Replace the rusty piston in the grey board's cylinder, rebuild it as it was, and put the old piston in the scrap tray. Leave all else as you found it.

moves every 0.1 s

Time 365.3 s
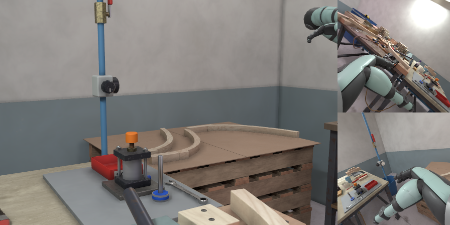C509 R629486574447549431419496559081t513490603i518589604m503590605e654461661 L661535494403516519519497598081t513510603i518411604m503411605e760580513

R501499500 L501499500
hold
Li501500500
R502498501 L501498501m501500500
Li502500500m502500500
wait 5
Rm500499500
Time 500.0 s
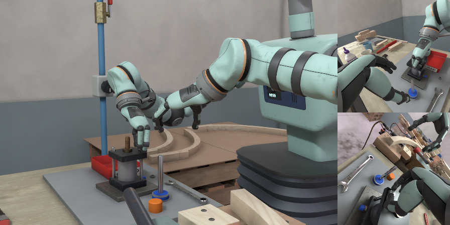C509 R481558478501600500540500409004t515526590i515547591m505537557e500545557 L503536450494582557599500511060t512497605i520425605m506424605e584512379

R501498500500492500500t500499500i500501500
Ri501502500
Rt499498500i500503500
Rt500497500i500503500
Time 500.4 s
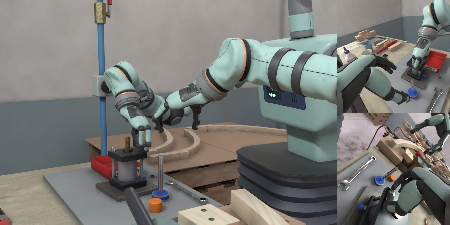C509 R481558478500600500543500410006t515524591i516549591m505537559e500544556 L503536450494582557599500511060t512497605i520425605m506424605e584512379

Rt500496500i500504500
hold
Rt500499500i500504500m500500501
Rt500502500i499503500m500500502
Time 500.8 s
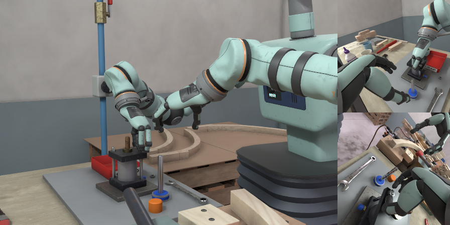C509 R481558477500600500543500410012t515521591i516554591m505537559e500544556 L503536449494582557599500511060t512497605i520425605m506424605e584512379

Rm500500503
Ri499501500
hold
hold
R500498501500516500500e504508504
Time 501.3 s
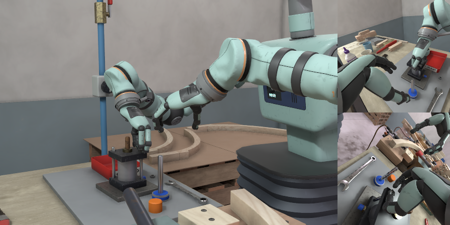C509 R481558477500600500540500408011t515523591i515556592m505537562e500544556 L503536449494582557599500511060t512497605i520425605m506424605e584512379

R500497501500533500500
R500497502500542501500e507514513
R500498502500546501500t500503500i500497500
R501499501500544500500t500505500i501495500e506509505
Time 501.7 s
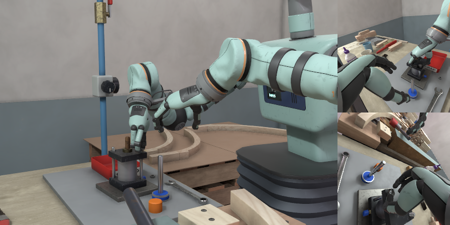C509 R481557478500600500477500403009t515524591i515554592m505537562e503549561 L503536450494582557599500511060t512497605i520425605m506424605e584512379

R501500501500537500500
R500500501499522500500t500499500i501495500
Ri500495500
R500499500500501500500i500495500
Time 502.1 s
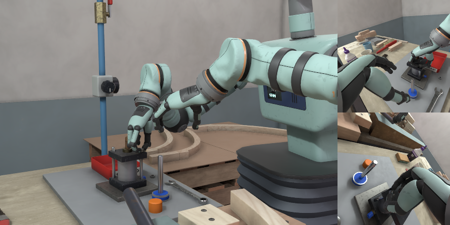C509 R481558478500600500451500413006t515524591i515548592m505537562e504551561 L503536449494582557599500511060t512497605i520425605m506424605e584512379

R501499501501498500500i500495500
R501498501500484500500t500503499i500499499
R501498501500469500500t500506498i501497497m500500498e497497500
R501498501500458500500t500508497i501494496m500500497
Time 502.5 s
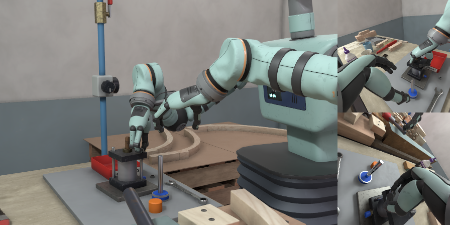C509 R481558478500600501481501402005t515525591i516547591m505537561e503550561 L503536449494582557599500511060t512497605i520425605m506424605e584512379

R501498500499453500500t500508496i502493496
R500498500499456499500t500509496i502492496m500500497e493487486
R500498500499462499500t499507497i501494497
R501498499499477500500t499502499i499498499m500500501
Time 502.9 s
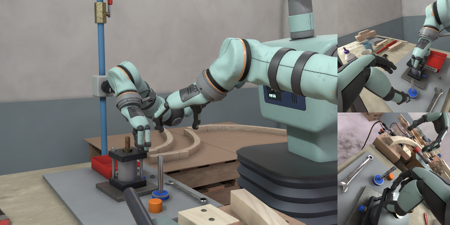C509 R481558478500600500540500408004t516525591i517547592m505537558e500545557 L503536450494582557599500511060t512497605i520425605m506424605e584512379

Rt499499500i498501500
Rt499498500i499502500
Rt499497500i499503500
Rt499497500i500503500
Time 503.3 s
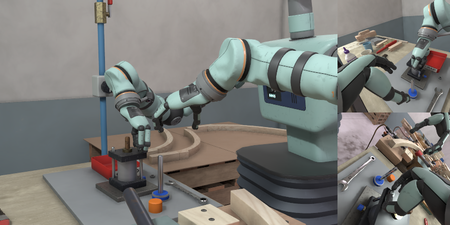C509 R481558477500600500542500409008t516522591i515549592m505537560e500544556 L503536449494582557599500511060t512497605i520425605m506424605e584512379

Rt499496500i500504500
hold
Ri499503500
Rt499502500i499503500m500500501
R500499502500502500500t499504500i499503500m500500502
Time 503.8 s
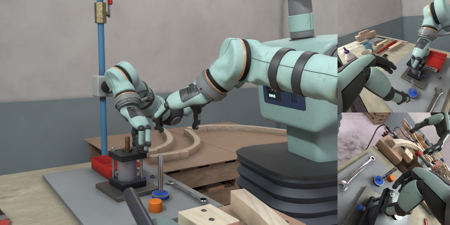C509 R481558477500600500542500409013t515519591i515554592m505537560e500544556 L503536449494582557599500511060t512497605i520425605m506424605e584512379

R500498502501516500500m500500502
R500497502501533500500t500502499e506511512
R500497502500544500500m500500501
R500498502500549501500t500503500i500497500e508512511
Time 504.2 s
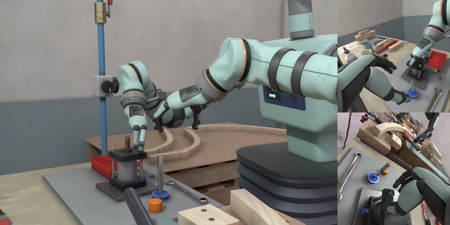C509 R481557477500600501510501400011t514523591i514556592m505537562e501547561 L503536449494582557599500511060t512497605i520425605m506424605e584512379

R501500502500547501500t500505500i501495500
R501500501499540500500i501495500
R501500501499523500500t500499500i501495500
R500499501500508500500i500495500
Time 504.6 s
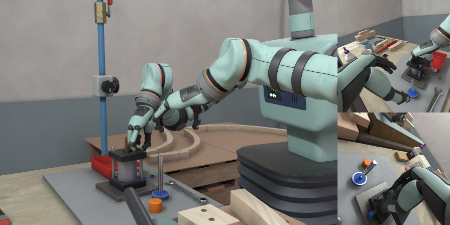C509 R481558478500600500447500415006t514525591i515551592m505536562e503550562 L503536450494582557599500511060t512497605i520425605m506424605e584512379

Ri500495500
R501498501500497500500
R501498501500483500500t500503499i500498498e500500501
R501498501500467500500t501505498i501496497m500500497
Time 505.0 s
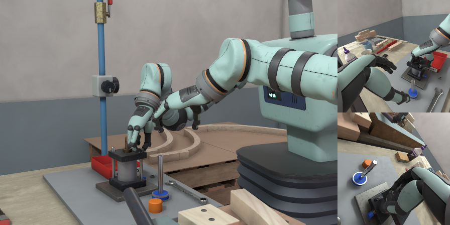C509 R481558478500600500456500410006t514524591i515548593m505536562e503550562 L503536449494582557599500511060t512497605i520425605m506424605e584512379

R501499501500456500500e495494498
R501498501499451500500t500505498
R501498500499453499500t499505498i501495497m500500497
R501498500499459499500i501496498m500500498e493486482
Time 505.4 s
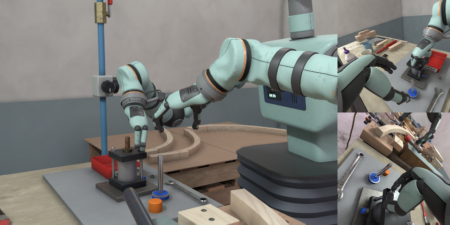C509 R481558478500600500522500403004t516526590i516547591m505537559e500545560 L503536450494582557599500511060t512497605i520425605m506424605e584512379

R501498500499475500500t500501499i500499499m500500501
Rt500499500i500501500
Rt500498500i500502500
Rt500497500i500502500
